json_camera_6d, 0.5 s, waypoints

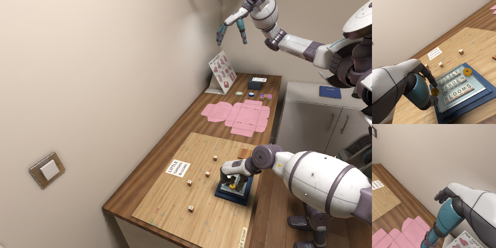R 260 -467 1136, 8 83 56, -98 -4 19, 119, tips 21 -14 152, 30 130 154, 6 130 155. L 199 260 855, 8 83 56, 90 18 -39, 12, tips 15 -36 153, 30 -81 155, 9 -55 88. Base. Camera 1644, -8 -83 -56
{"right": {"position": [0.260, -0.467, 1.136], "rotation": [-0.176, 0.562, -0.808, -0.981, -0.035, 0.190], "gripper": 0.119, "thumb": [0.021, -0.014, 0.152], "index": [0.030, 0.130, 0.154], "middle": [0.006, 0.130, 0.155]}, "left": {"position": [0.199, 0.260, 0.855], "rotation": [0.424, -0.533, 0.732, 0.902, 0.178, -0.392], "gripper": 0.012, "thumb": [0.015, -0.036, 0.153], "index": [0.030, -0.081, 0.155], "middle": [0.009, -0.055, 0.088]}, "base": [0.000, 0.000, 0.000]}

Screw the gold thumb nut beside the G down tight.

{"right": {"position": [0.260, -0.467, 1.136], "rotation": [-0.176, 0.562, -0.808, -0.981, -0.035, 0.190], "gripper": 0.119, "thumb": [0.021, -0.014, 0.152], "index": [0.030, 0.130, 0.154], "middle": [0.006, 0.130, 0.155]}, "left": {"position": [0.198, 0.260, 0.855], "rotation": [0.424, -0.533, 0.732, 0.902, 0.178, -0.392], "gripper": 0.000, "thumb": [0.021, -0.046, 0.151], "index": [0.024, -0.068, 0.152], "middle": [0.009, -0.055, 0.087]}, "base": [0.000, 0.000, 0.000]}
